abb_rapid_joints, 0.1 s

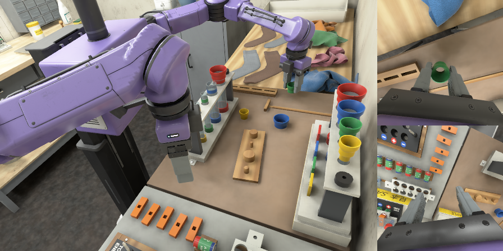R joints 152 69 48 116 -23 -121 61, 412 -314 235, 0 0 -100, -38 93 0, 67. L joints 98 40 72 73 -51 -96 -68, 607 268 47, 0 0 -100, 79 -62 0, 36. Torso joints 721. Base. Camera 578 -599 583, -35 70 -63, 93 32 -16
T_ROB_R: MoveAbsJ [152.1,69.4,48.4,116.1,-23.4,-121.5,60.5], vmax, fine, tool0;
T_ROB_R: g_MoveTo 67.1;
T_ROB_L: MoveAbsJ [98.2,40.0,71.7,72.6,-51.1,-95.6,-68.4], vmax, fine, tool0;
T_ROB_L: g_MoveTo 36.3;
Set_torso [720.7];
Set_base [0.0,0.0,0.0];

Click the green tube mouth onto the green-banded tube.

T_ROB_L: MoveAbsJ [103.5,42.7,71.9,85.1,-48.7,-99.3,-57.4], vmax, fine, tool0;
T_ROB_L: g_MoveTo 22.2;
